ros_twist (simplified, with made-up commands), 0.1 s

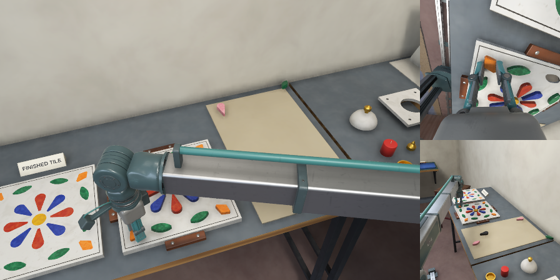R 568 753 33, 0 0 -100, 99 16 0, 24. Base. Camera 69 776 780, 65 -30 -70, -46 -89 -4

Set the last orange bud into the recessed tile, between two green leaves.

twist: {linear: {x: 0.000, y: 0.000, z: 0.000}, angular: {x: 0.00, y: 0.00, z: 0.00}}
gripper: {position: 0.034}
cmd_vel: {linear: {x: 0.000, y: 0.000}, angular: {z: 0.00}}
